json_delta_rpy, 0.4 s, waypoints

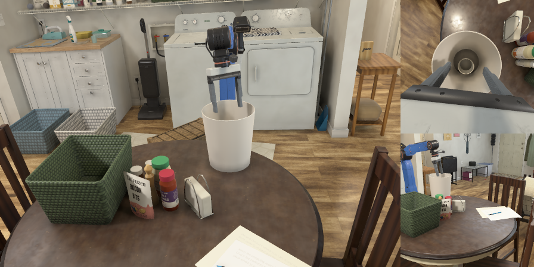R 591 -353 1023, 20 -6 -98, -30 -95 0, 100. Camera 1513 -1190 1542, -71 53 -46, 62 78 -7

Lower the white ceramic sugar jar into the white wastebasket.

{"arm": {"position": {"x": 14.6, "y": -5.4, "z": 54.2}, "rotation": {"roll": -2.8, "pitch": -8.3, "yaw": 0.2}}}
